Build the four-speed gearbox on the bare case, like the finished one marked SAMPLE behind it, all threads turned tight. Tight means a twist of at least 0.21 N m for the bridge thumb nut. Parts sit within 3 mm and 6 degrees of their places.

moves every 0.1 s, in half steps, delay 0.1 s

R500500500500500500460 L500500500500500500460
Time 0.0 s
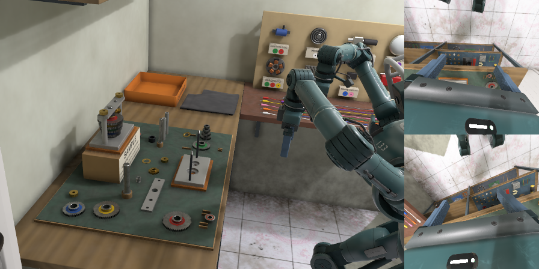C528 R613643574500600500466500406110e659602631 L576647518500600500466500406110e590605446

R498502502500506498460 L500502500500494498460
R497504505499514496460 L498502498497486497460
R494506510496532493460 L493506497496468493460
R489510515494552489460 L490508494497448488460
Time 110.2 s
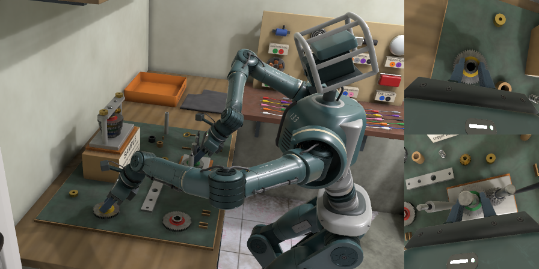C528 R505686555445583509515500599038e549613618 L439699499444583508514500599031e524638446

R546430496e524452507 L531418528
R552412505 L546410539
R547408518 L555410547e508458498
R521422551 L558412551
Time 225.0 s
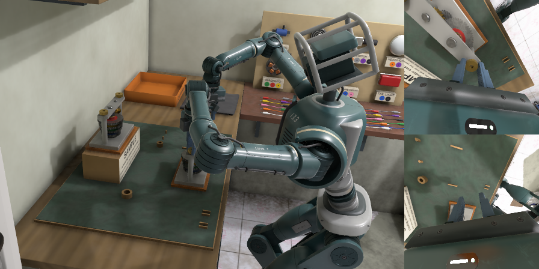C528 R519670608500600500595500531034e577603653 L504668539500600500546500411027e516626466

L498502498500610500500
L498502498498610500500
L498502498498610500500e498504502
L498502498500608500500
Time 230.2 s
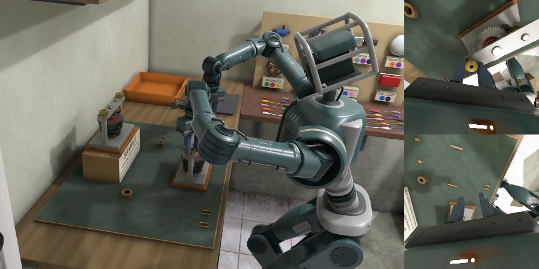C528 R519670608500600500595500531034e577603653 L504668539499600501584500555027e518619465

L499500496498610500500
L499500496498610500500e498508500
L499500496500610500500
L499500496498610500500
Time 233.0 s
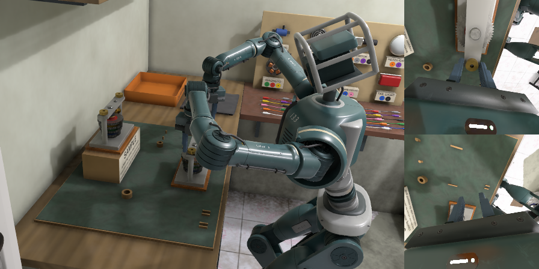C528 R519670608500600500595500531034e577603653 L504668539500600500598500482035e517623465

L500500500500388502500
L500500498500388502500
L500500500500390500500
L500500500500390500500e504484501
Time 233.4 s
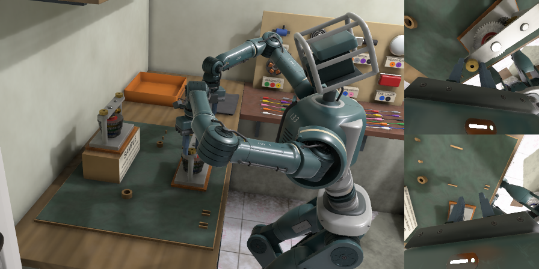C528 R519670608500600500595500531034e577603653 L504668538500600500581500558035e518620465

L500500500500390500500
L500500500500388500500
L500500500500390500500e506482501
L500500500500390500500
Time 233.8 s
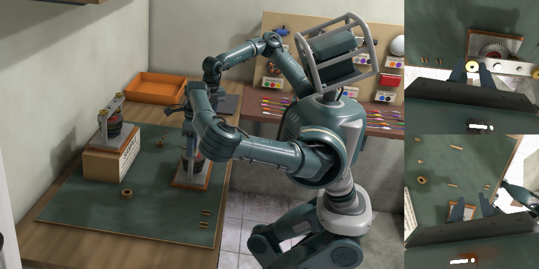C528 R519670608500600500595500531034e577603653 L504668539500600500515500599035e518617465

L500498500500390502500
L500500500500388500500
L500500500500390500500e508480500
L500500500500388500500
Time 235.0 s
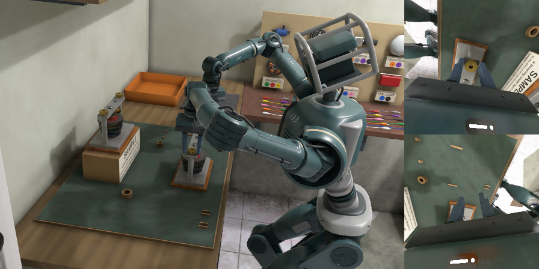C528 R519670608500600500595500531034e577603653 L504668539500600500401500513035e522609466

L500500500500542500500
L500500500500580500500e496508499
L500500500500602500500
L500500500500606500500
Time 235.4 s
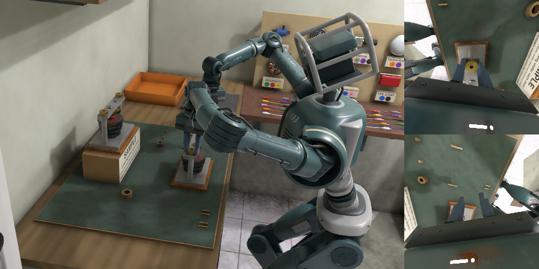C528 R519670608500600500595500531034e577603653 L504668539500600500413500549026e521611465

L500500500498606500500
L500500500498606500500
L500500500500606500500
L500500498500604498500
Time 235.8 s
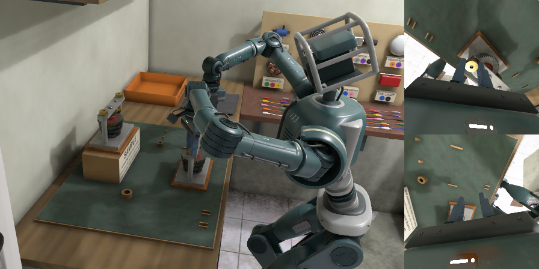C528 R519670608500600500595500531034e577603653 L504668539500600500462500593026e519614465

L502500498498604498500e496510501
L502500498498606500500
L502500498498608500500
L502500498498606500500
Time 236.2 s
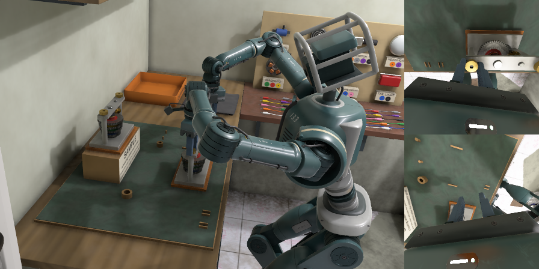C528 R519670608500600500595500531034e577603653 L504668539500600501545500590026e518617465

L502500498498606500500
L501500496498604500500e498508500
L499500496498606500500
L499500496498606500500
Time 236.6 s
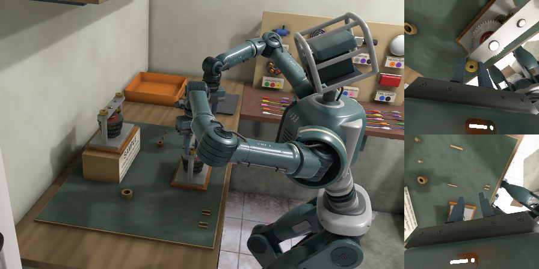C528 R519670608500600500595500531034e577603653 L504669539500600501594500534026e517621465

L499500496498606500500
L499500496498606500500
L499500496498606500500e498506500
L499500496498604500500
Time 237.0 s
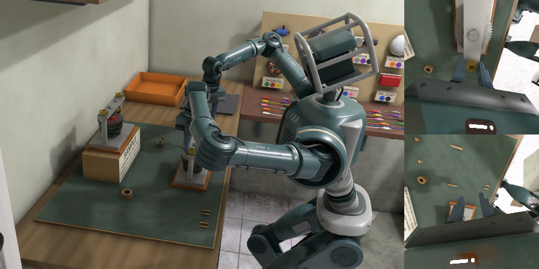C528 R519670608500600500595500531034e577603653 L504669539500600501591500460026e517624465

L497500497498586502500
L497500497498568502500
L497500497498560500500
L497500497500558500500
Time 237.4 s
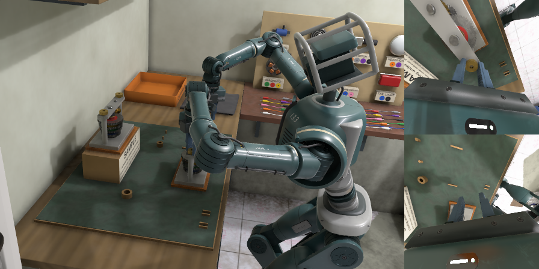C528 R519670608500600500595500531034e577603653 L504669539500600500554500416026e516625465

L497500497500558500500
L498500498500558500500
L498500498500558502500
L498500498500558502500
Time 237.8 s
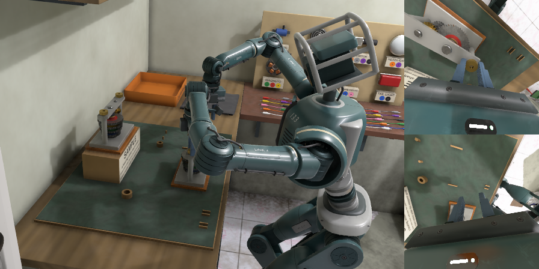C528 R519670608500600500595500531034e577603653 L504669539501600500515500401026e516627466

L498500498498558500500e500498500
L498500498498560500500
L500500498500562500500
L502500498500556500500
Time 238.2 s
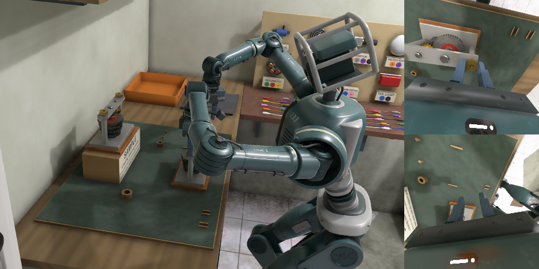C528 R519670608500600500595500531034e577603653 L504669539500600500474500403027e515627466

L500500498500536500500
L500500498498516500500
hold
hold
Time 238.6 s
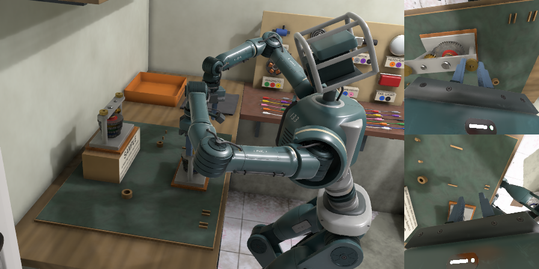C528 R519670608500600500595500531034e577603653 L504669539500600500454500411026e515629466

L500500498500518500500
L500500498500536500500
L500500498498544500500
L500500498498542500500
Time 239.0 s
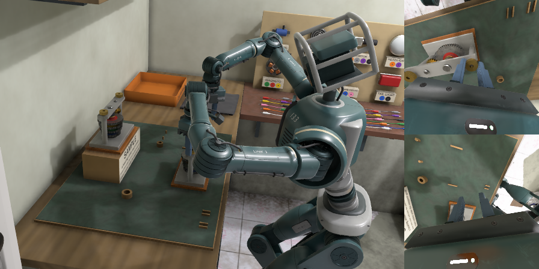C528 R519670608500600500595500531034e577603653 L504669539500600501441501420027e515629466

L500500498500528500500
hold
hold
L500500498498500500510
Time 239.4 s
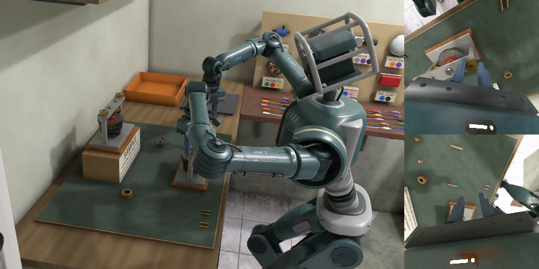C528 R519670608500600500595500531034e577603653 L504669539500600501429500430026e515630466

L500498498498500500507
L500488498
L500474500
L497450497e506466501
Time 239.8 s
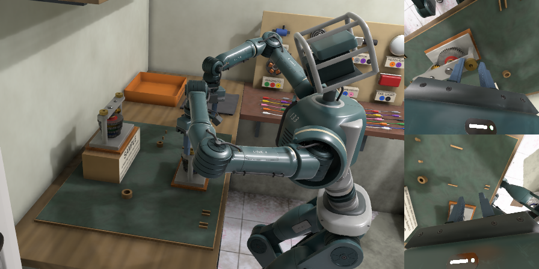C528 R519670608500600500595500531034e577603653 L504667538500600500429500430033e515629466

L493428485e515442495
L484418465e522444479
L473424442e529450465
L462450422e530472450
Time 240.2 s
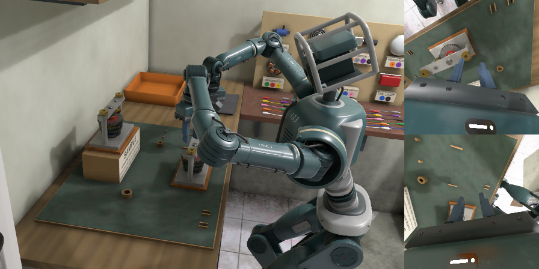C528 R519670608500600500595500531034e577603653 L501653533500600500429500430033e518620465

L458476411e527496445
L461500414
L466516432
L481526461
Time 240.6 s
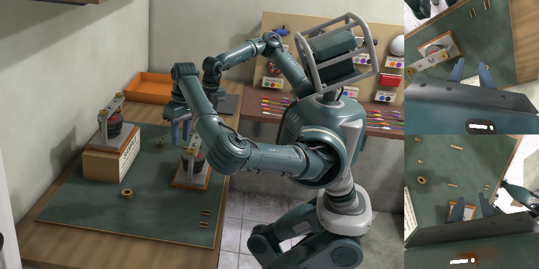C528 R519670608500600500595500531034e577603653 L493648516500600500429500430033e523618454

L493526485
L500518498
hold
hold
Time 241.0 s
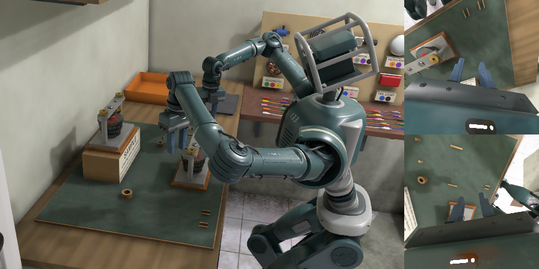C528 R519670608500600500595500531034e577603653 L492653513500600500429500430033e525621450

hold
hold
hold
hold
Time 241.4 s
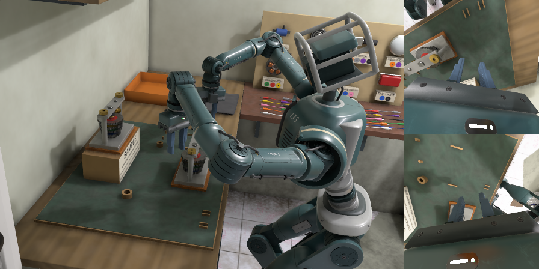C528 R519670608500600500595500531034e577603653 L492653513500600500429500430033e525621450

hold
hold
hold
hold
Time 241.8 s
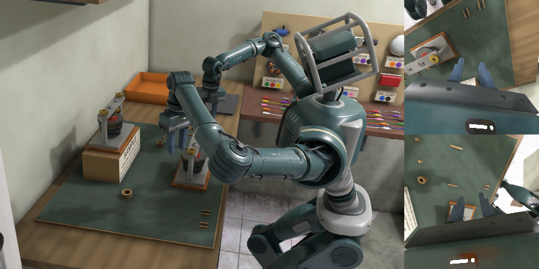C528 R519670608500600500595500531034e577603653 L492653513500600500429500430033e525621450

done
